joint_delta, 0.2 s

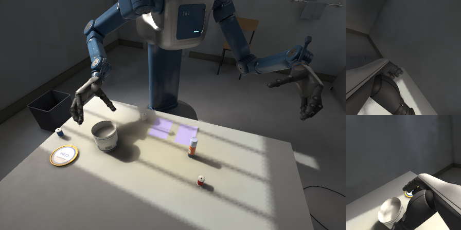R joints -59 25 37 135 -6 -36 126, 392 -631 139, 84 10 -54, 13 -99 1, 133, tips 21 -12 176, 30 140 180, 6 145 178, -18 146 173, -40 144 147. L joints 34 18 -18 98 56 -58 66, 845 28 339, 7 -96 -28, -98 -12 17, 136, tips 21 15 175, 30 -148 177, 6 -149 178, -18 -150 173, -40 -147 146. Torso joints 344. Camera 1118 -658 717, -64 40 -66, 48 88 6

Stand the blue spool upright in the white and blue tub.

R492501505495520508483499t500500500i500505498m500499500r500500500l500499501 L499500500500500501499500
